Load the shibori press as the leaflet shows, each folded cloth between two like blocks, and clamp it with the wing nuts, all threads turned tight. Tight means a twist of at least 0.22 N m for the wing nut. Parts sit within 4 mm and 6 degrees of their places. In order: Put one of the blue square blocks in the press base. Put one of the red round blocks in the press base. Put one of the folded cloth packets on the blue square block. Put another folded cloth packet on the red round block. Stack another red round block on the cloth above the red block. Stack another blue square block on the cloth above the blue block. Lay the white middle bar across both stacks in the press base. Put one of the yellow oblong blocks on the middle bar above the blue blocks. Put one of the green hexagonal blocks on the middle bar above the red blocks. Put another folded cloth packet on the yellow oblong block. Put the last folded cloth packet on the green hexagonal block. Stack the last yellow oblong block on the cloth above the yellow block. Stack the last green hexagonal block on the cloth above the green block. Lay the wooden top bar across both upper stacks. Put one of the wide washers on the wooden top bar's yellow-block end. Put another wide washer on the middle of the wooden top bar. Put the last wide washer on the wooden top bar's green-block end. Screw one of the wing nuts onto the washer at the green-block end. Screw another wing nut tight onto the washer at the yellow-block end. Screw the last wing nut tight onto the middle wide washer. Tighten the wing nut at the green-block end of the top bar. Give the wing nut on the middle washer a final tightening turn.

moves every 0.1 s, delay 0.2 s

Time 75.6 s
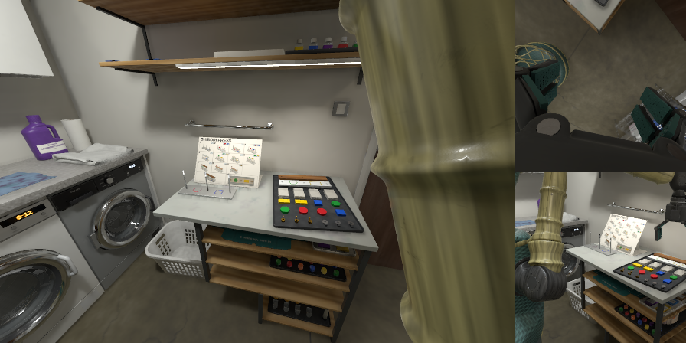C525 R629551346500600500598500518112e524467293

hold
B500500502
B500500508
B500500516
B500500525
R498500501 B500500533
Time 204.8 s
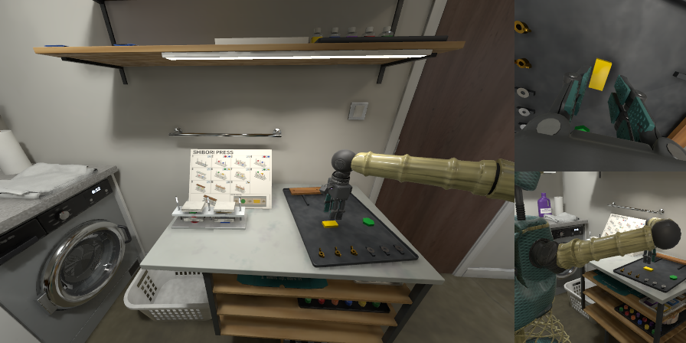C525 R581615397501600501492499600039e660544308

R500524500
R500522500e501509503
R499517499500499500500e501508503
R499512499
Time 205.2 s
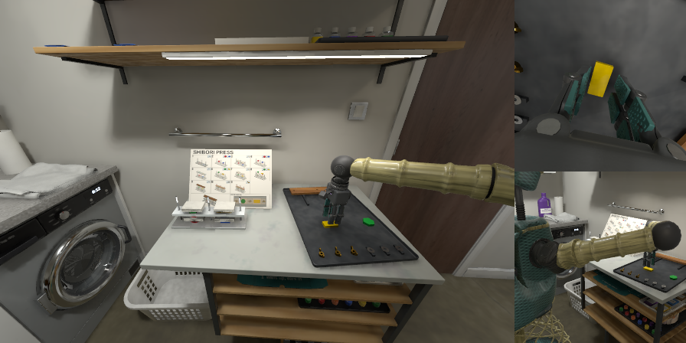C525 R581624397500600501492499600039e661546310

R500506500500500500500
hold
R499499500
hold
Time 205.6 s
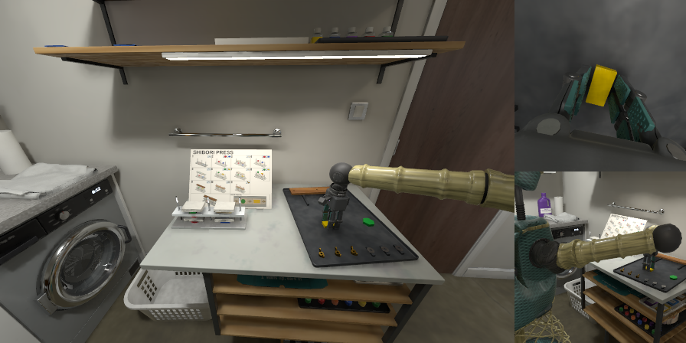C525 R581628397500600500491500600039e661548310

R499499499500500500484
hold
hold
hold
hold
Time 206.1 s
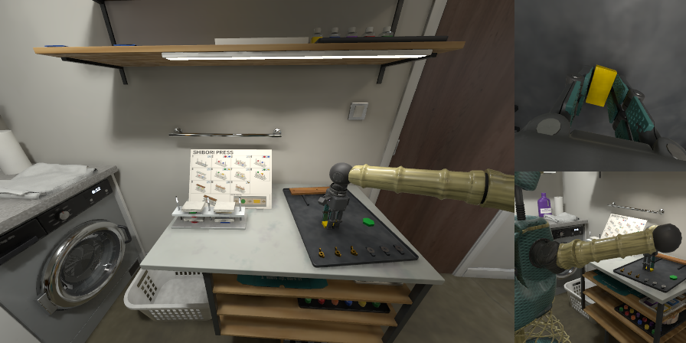C525 R581628397500600500491500600029e661548310

hold
R499486500
R496471500
R482458501
R465455502e481474513
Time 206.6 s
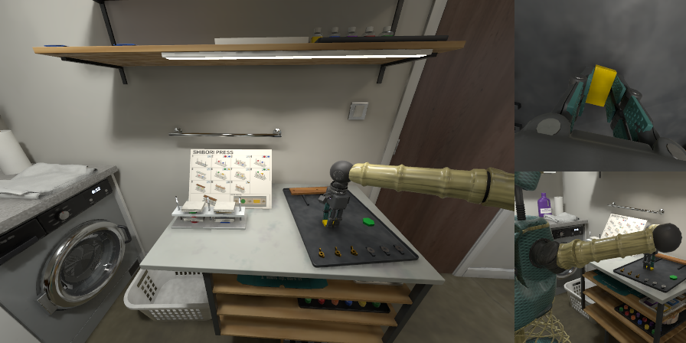C525 R580622397500600501491499600029e660546309

R451459503500501499500e472470522
R443466503e466468526
R439471503500502500500e461467527
R438474503e458470527
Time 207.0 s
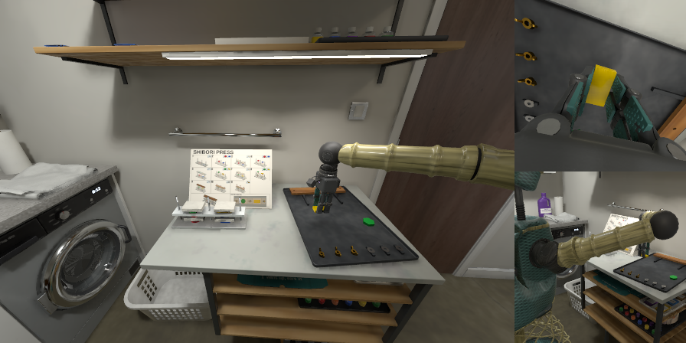C525 R561605398501600501492499600029e649533318

R437476504500502501500e456472526
R436478504500502501500e453474526
R435481504500502501500e451477525
R434483504500503501500e449479524
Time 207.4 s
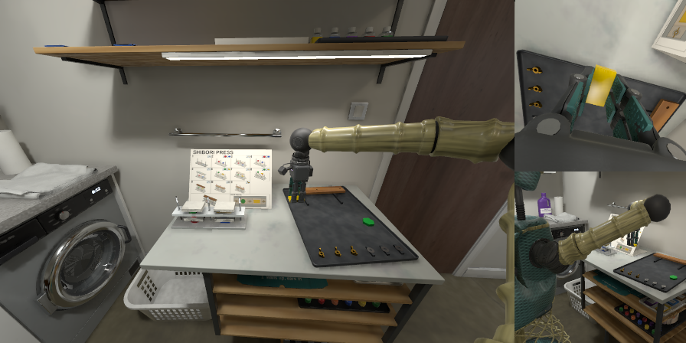C525 R534594400501600500495500600029e629520329

R434486504e447482523
R434489504500502500500e446485522
R434492504500502500500e445489521
R433495504501502501500e443491519
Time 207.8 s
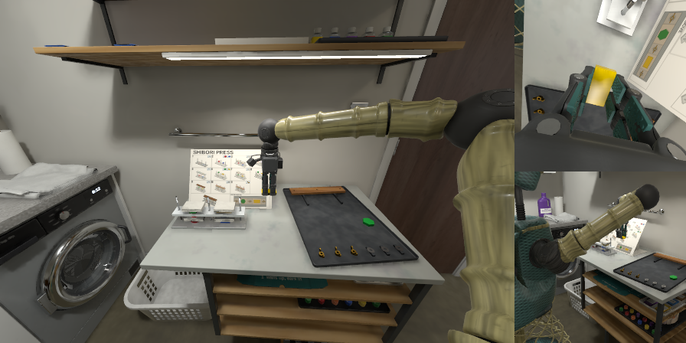C525 R506588402501600500499500600029e606512339

R432498504501502501500e442495518
R435504504e443499517
R446515504e452505516
R461526503e465510514
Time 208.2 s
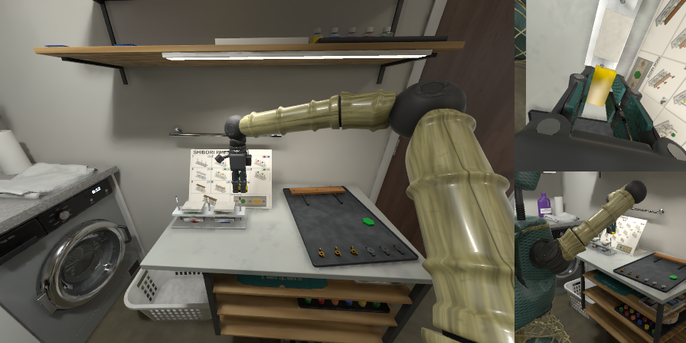C525 R477587403501600500501500600029e580509347

R480530502e481512511
R494528501500501501500e494511508
R501516500e501506504
Re502502501
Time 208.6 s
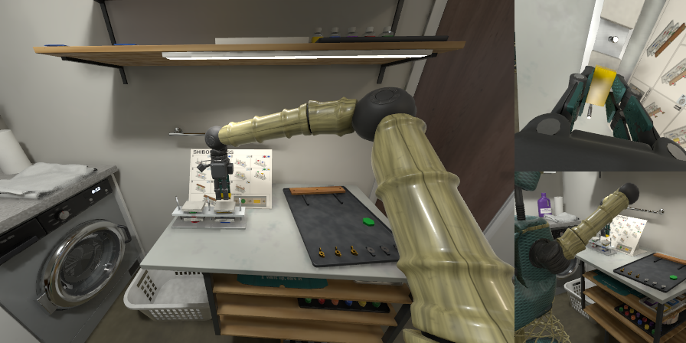C525 R466599404501600500502500600029e570513352

hold
hold
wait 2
R500500500
R501500500
